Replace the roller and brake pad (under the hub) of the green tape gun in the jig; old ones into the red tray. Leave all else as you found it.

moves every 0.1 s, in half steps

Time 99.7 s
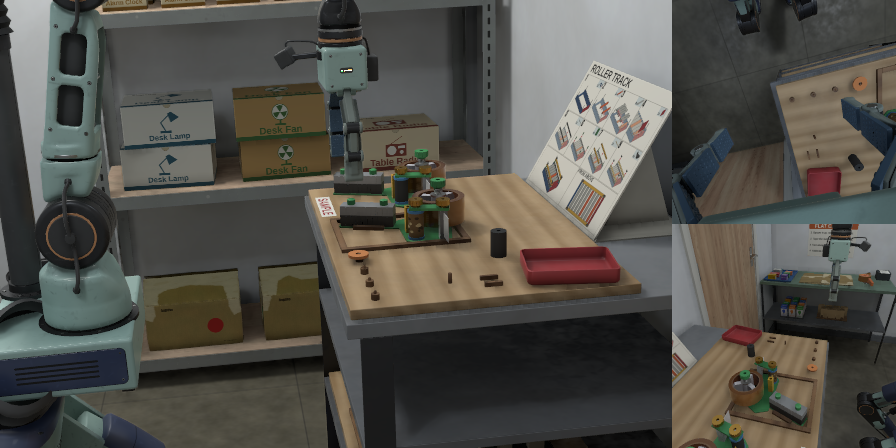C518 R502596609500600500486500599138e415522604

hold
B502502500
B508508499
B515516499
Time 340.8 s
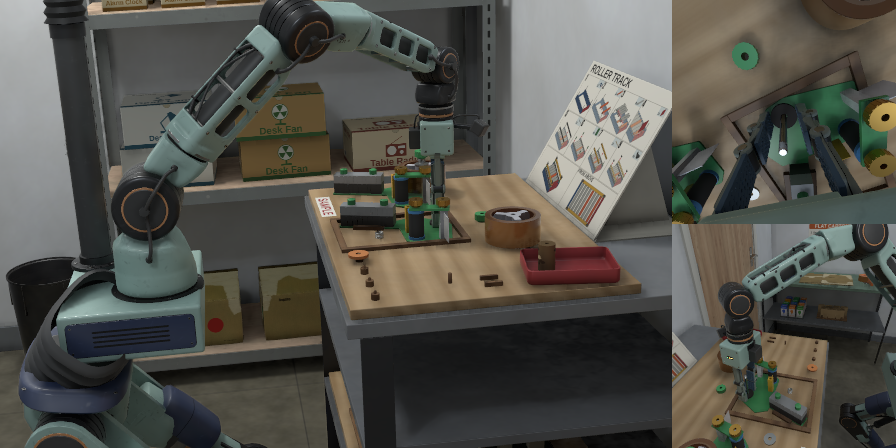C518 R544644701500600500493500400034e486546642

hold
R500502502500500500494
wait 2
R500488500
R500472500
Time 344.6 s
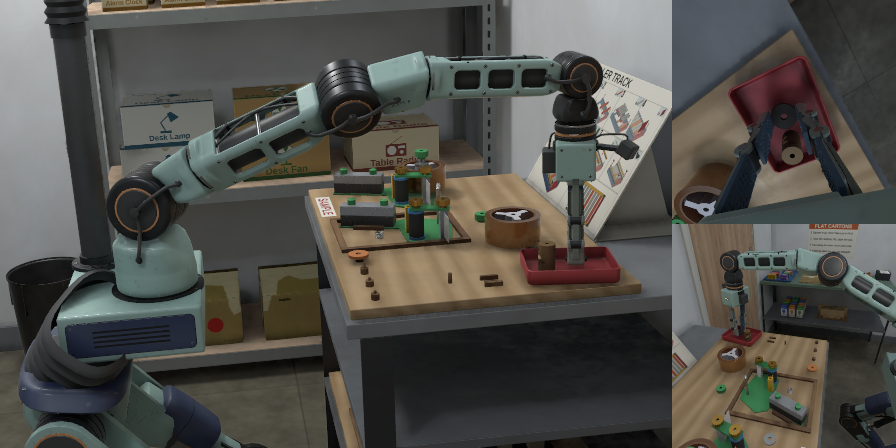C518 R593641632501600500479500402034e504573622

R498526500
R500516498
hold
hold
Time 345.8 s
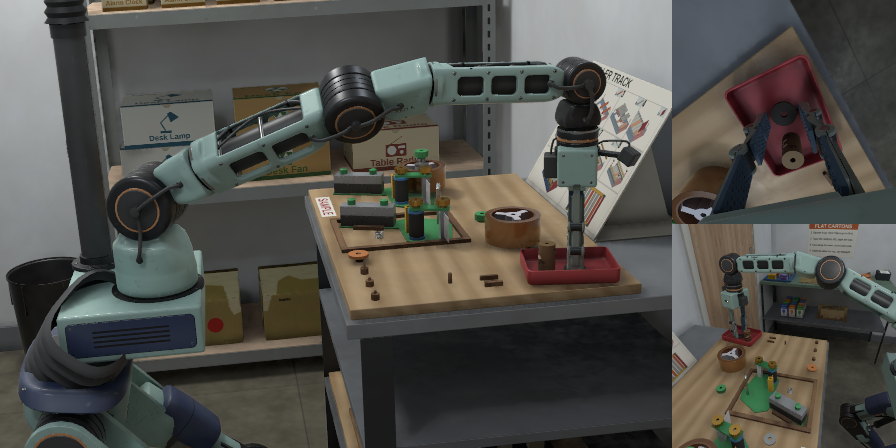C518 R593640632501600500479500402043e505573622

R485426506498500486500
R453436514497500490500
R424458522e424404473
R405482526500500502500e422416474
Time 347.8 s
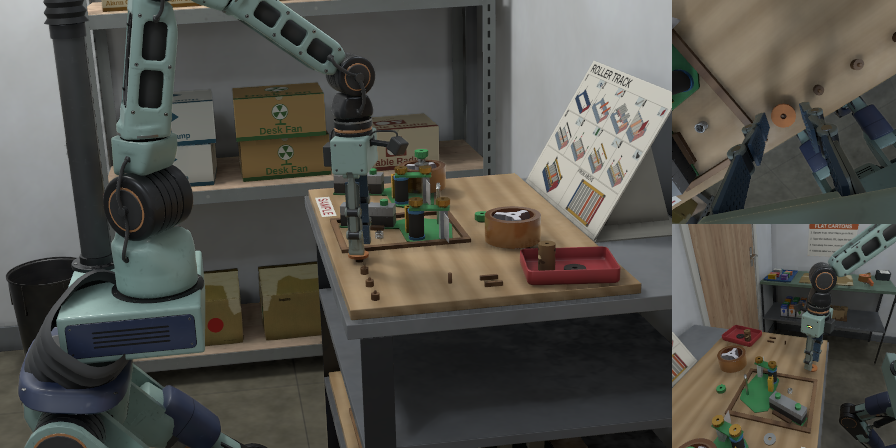C518 R506639657501600500478500403046e435522632

R498500500
hold
hold
R500504502
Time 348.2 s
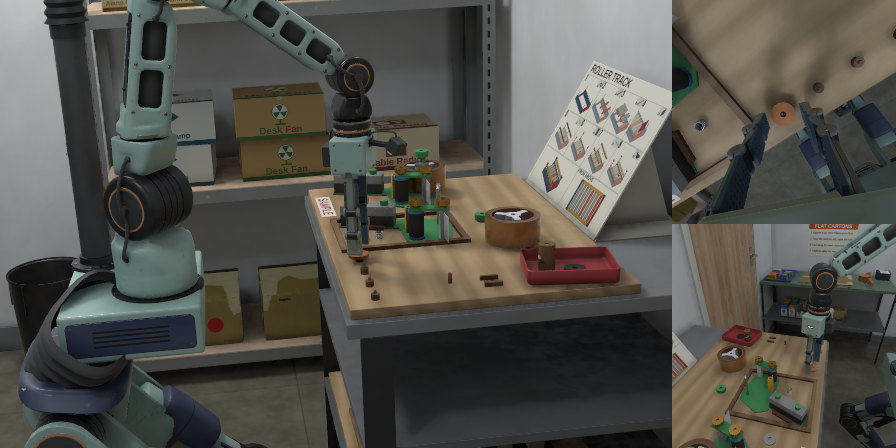C518 R505639657500600500478500403046e435522632

R498510502
R498514502
R500516500
R500512500
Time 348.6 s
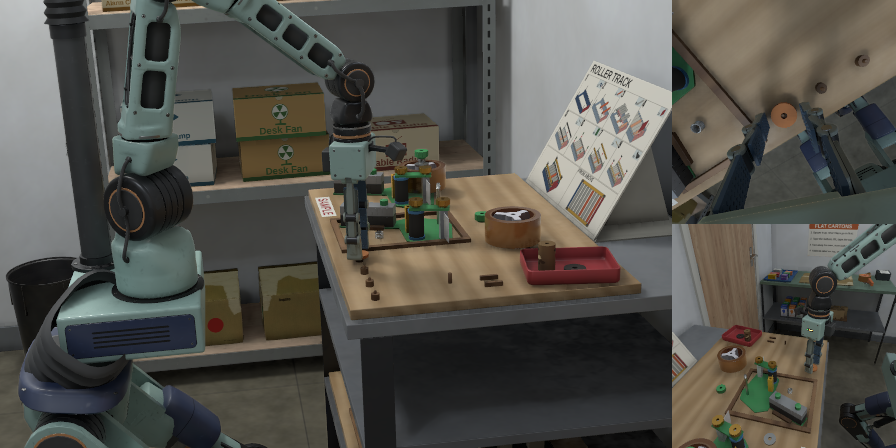C518 R505641657500600500478500403046e438522631

R500504500
hold
R500498500500500500483
R500500500
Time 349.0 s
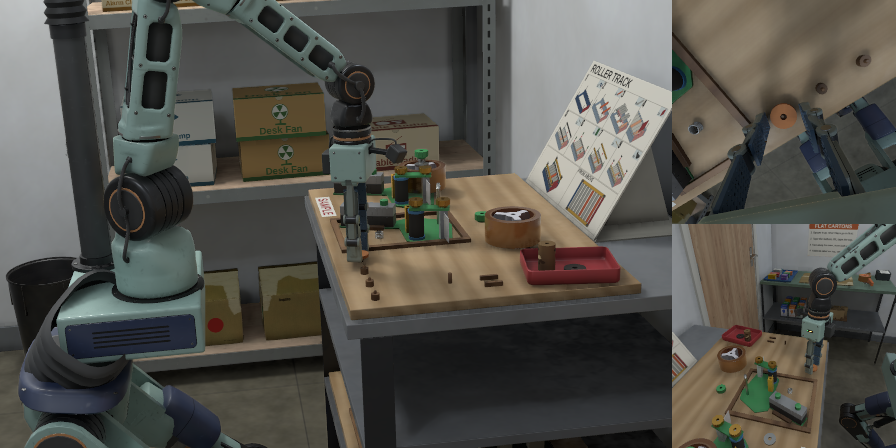C518 R505642657500600500478500403041e438522631

hold
hold
hold
hold
R500500500500500500494
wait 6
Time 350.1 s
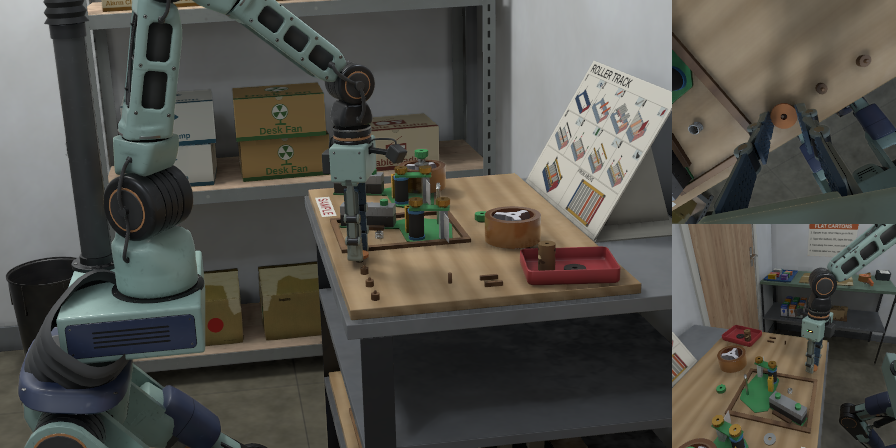C518 R505642657500600500478500403034e438522631

R500486500
R502468502
R505446505
R512432515
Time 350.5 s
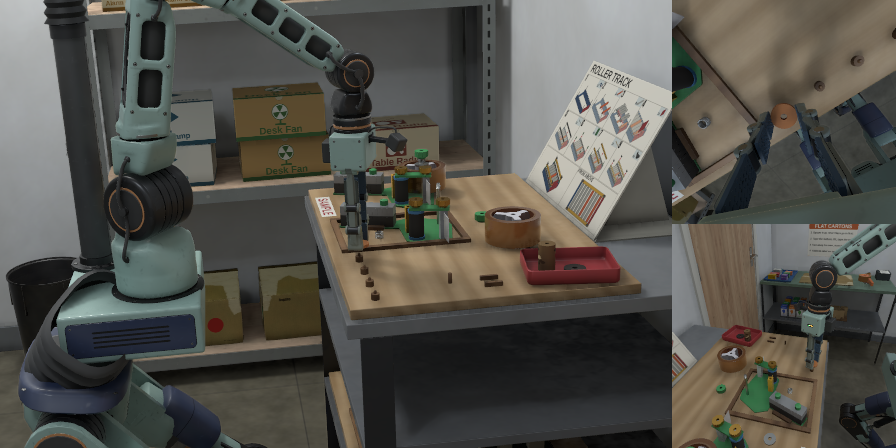C518 R506636658500600500478500403034e433521633

R527430535500496500500
R543440555500494502500
R555462570500494502500
R562482579500492500500
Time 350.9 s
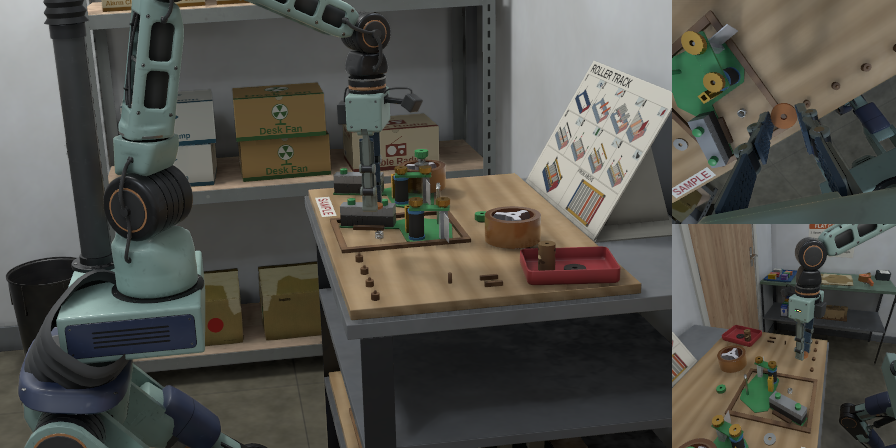C518 R514623668500600500481500402034e441522631

R563490583502492500500
R563494583502492500500
R563494583502492498500
R563494581502492498500
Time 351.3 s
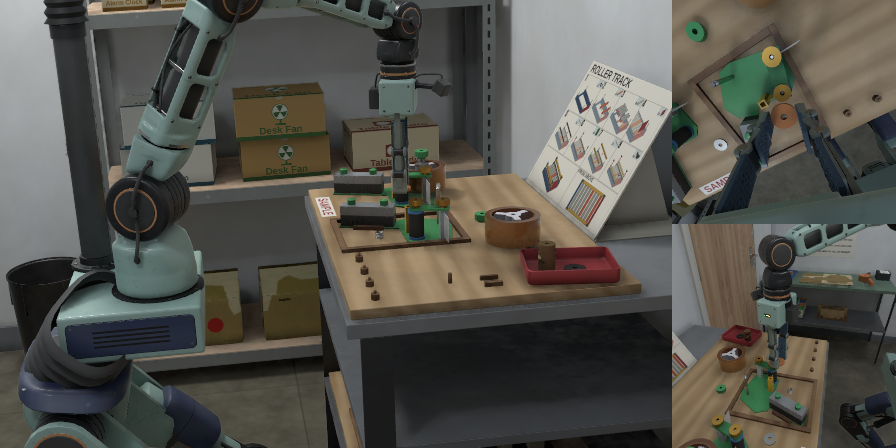C518 R528621686499600500487499401034e463530630

R560494575502492498500
R555494568502494498500
R539496550500496498500
R522498529500496498500
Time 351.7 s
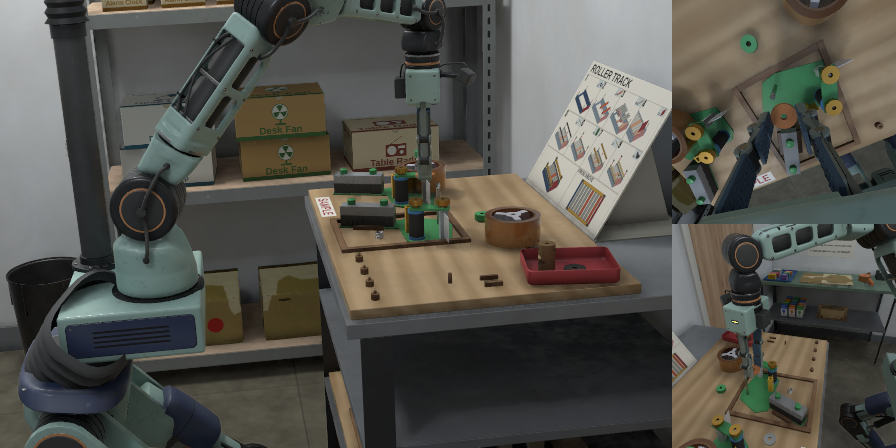C518 R539620700500600499492499400034e478539638

R512498515
hold
R500500500
hold
hold
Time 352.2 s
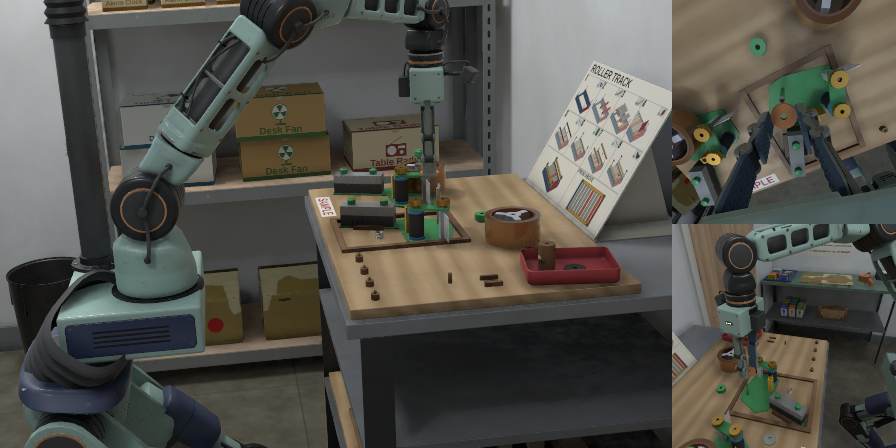C518 R540620702500600500493500400034e479541639

R506504499
R512508498
R518512498
R520514495
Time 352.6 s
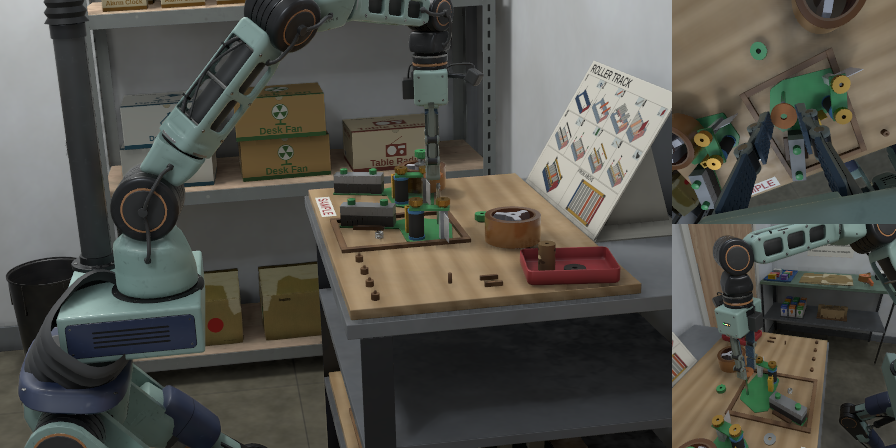C518 R543621702500600500493500400034e481542640

R514516496
R504518499
R500518500
R500518500
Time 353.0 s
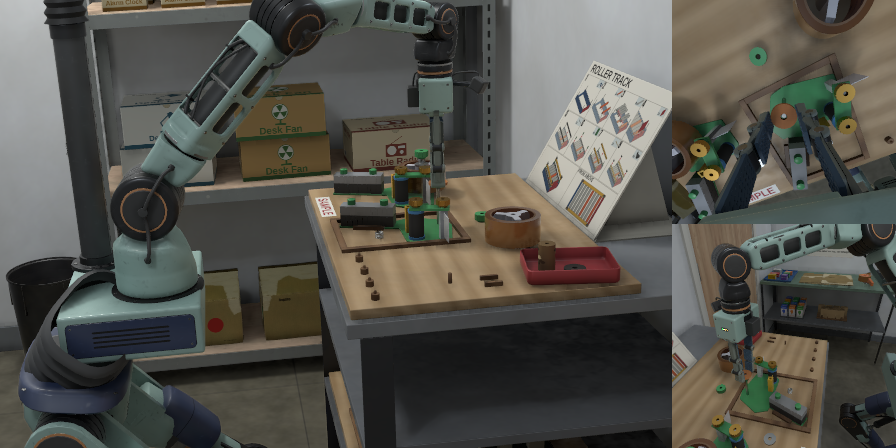C518 R544625701500600500493500400034e482543640

R500516500
R500514500
R500508500
hold
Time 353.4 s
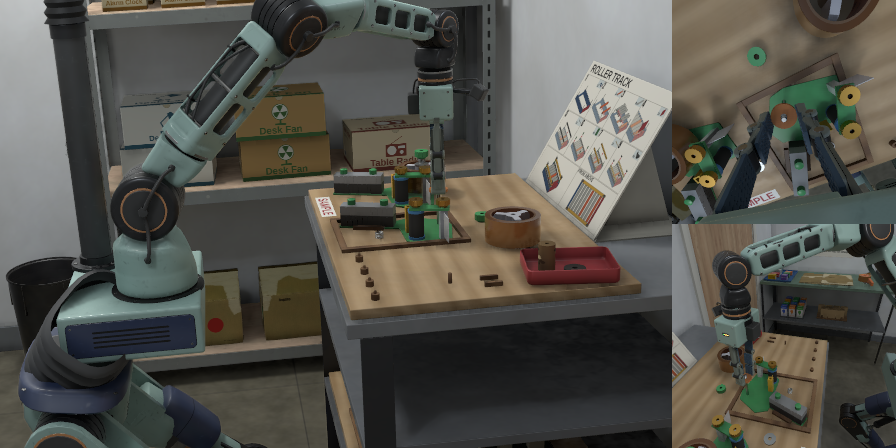C518 R544628701500600500493500400034e483544640

R500500500
hold
R500502500
R500514500
R500530500
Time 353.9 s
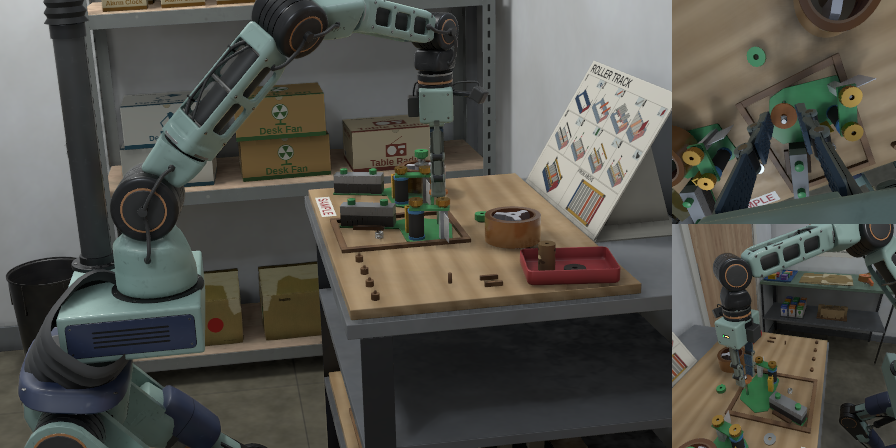C518 R544630701500600500493500400034e483544640

R500542500
R500548500
R500550500
R500548500
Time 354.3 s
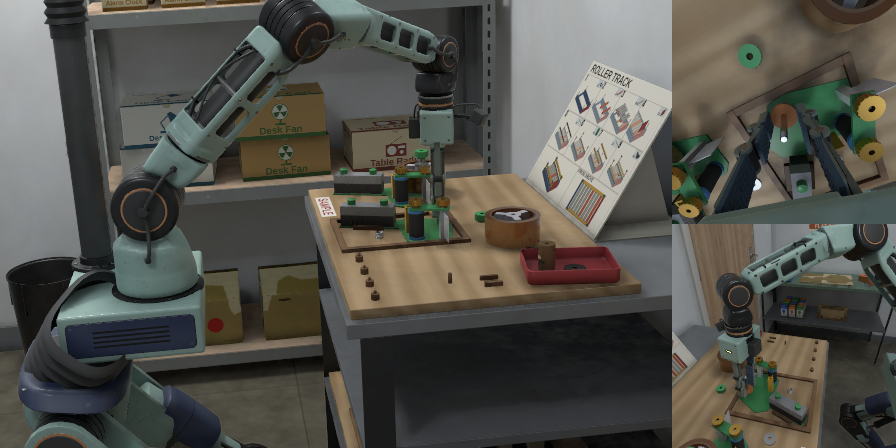C518 R544641701500600500493500400034e486546640

R500534500
R500520500
R500508500
hold
hold
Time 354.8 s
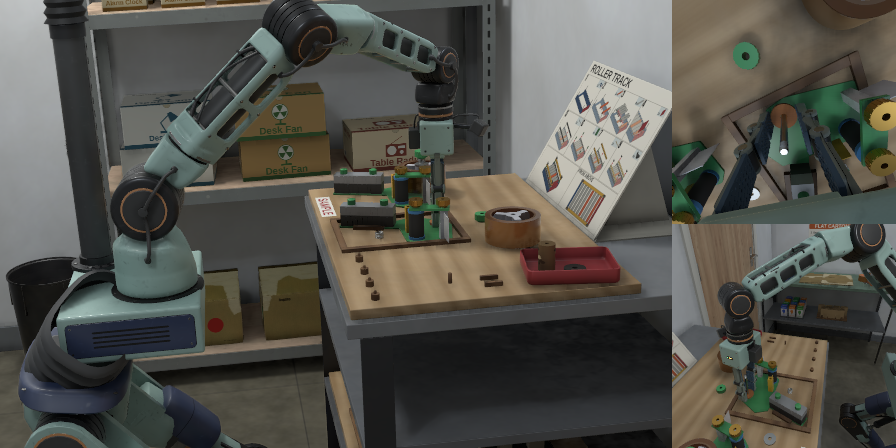C518 R544644701500600500493500400034e487548640

R500504500500500502510
R500504500500500502509
hold
hold
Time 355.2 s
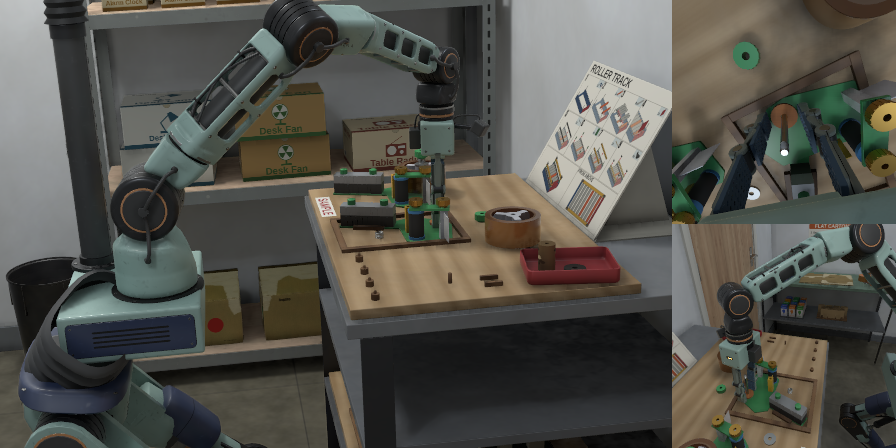C518 R544644701500600500493500400042e487548640

R500496500
R500484500
R500466500
R500452500
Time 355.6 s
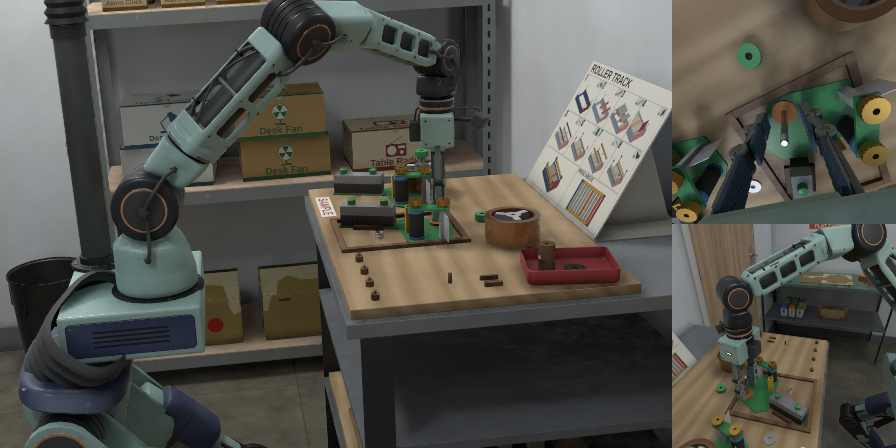C518 R544639701500600500493500400043e486547640

R500446500
R500444500
R500446500
R500446500
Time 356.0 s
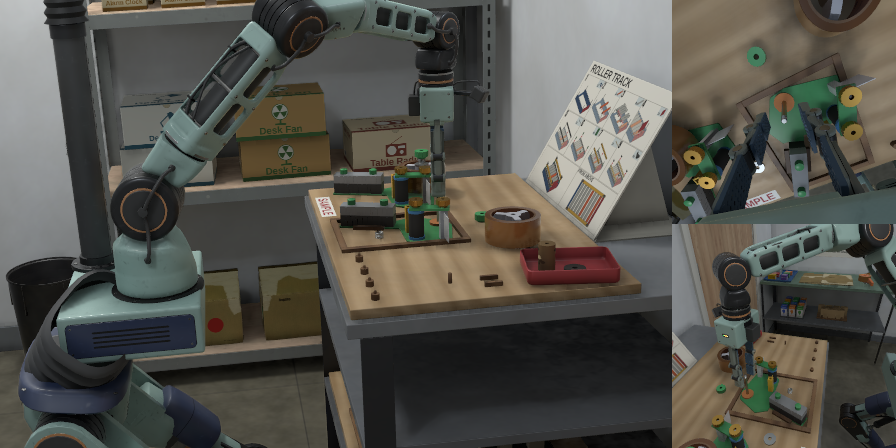C518 R544627701500600500493500400043e483544640

R511450491500508500505
R533456476500526500500
R559472456500542500513
R577494444500556500500
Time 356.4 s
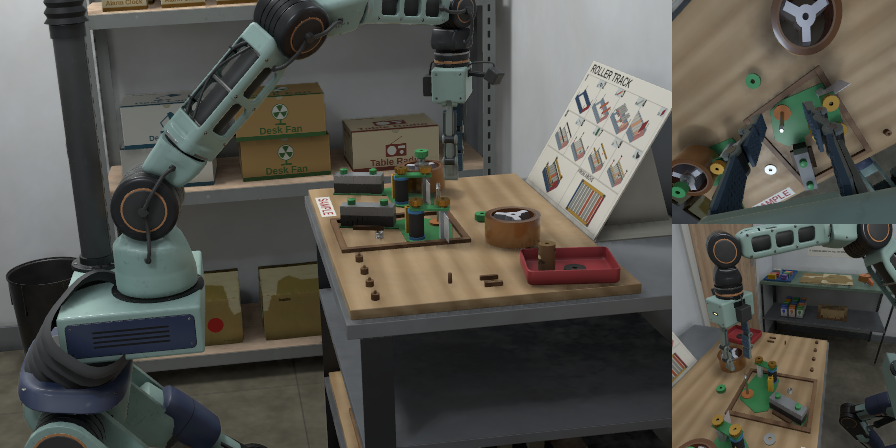C518 R553619695500600500470500404056e484545640

R587512438500562500509
R591520436500566500500
R583526439500562500507
R576532444500556498500
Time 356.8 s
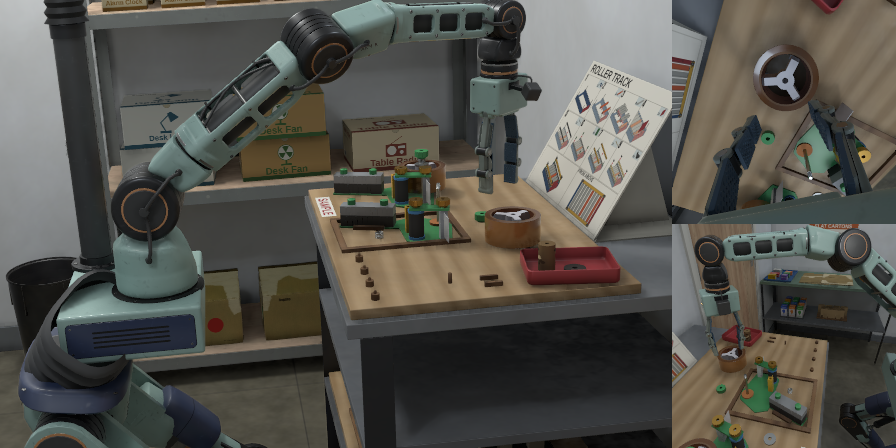C518 R572624681499600500430500429069e493555641

R557538458500542498500
R533536478500522498500
R515524490498508498500
hold
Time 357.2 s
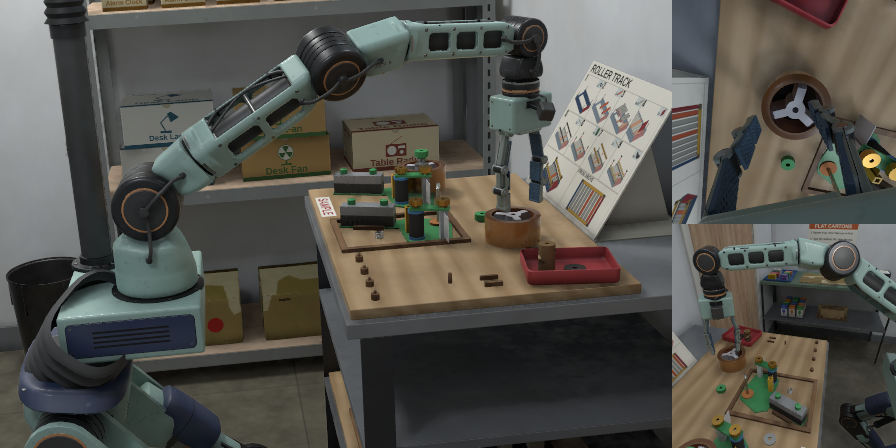C518 R578631677500600500420500441069e498562641

hold
hold
hold
R500512502
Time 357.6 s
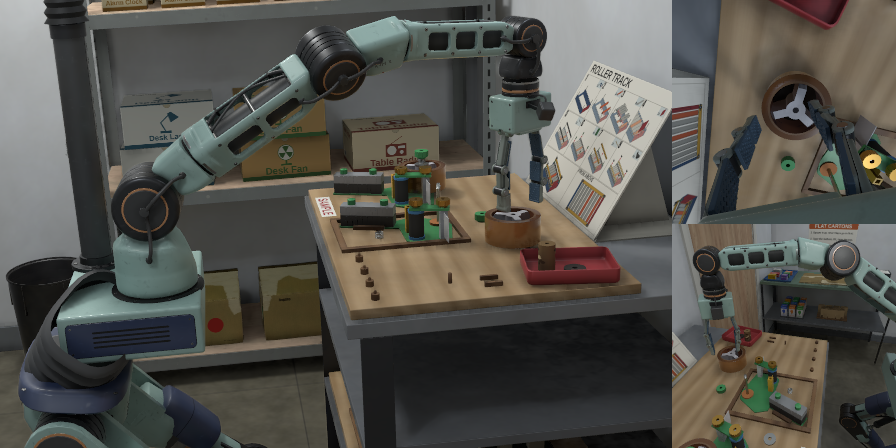C518 R578630677500600500420500440069e498561641

R500524502
R502536502
R502540500
R500532500
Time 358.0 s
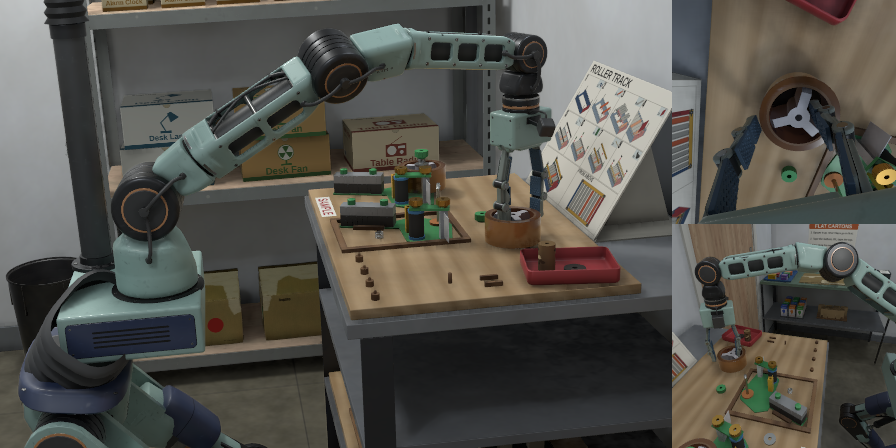C518 R579638677500600500420500440069e499563641

R498520500502502500483
hold
R498502498500500500500
Re503502494
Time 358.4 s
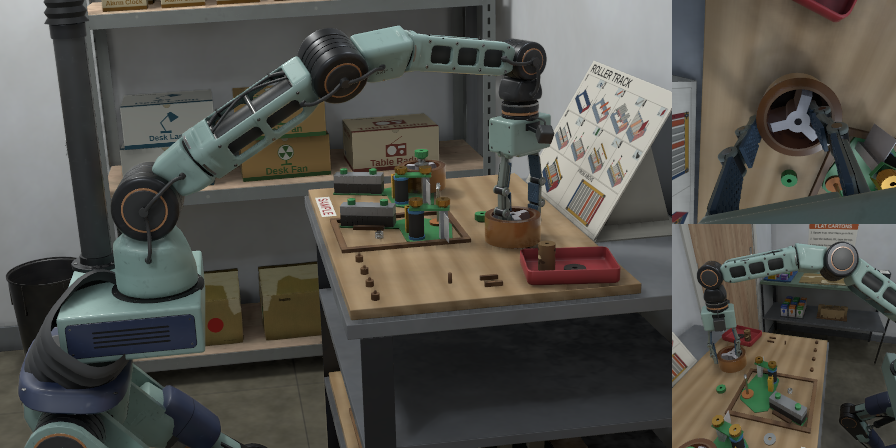C518 R578640677500600500419500441061e499562640

hold
hold
hold
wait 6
R500488500
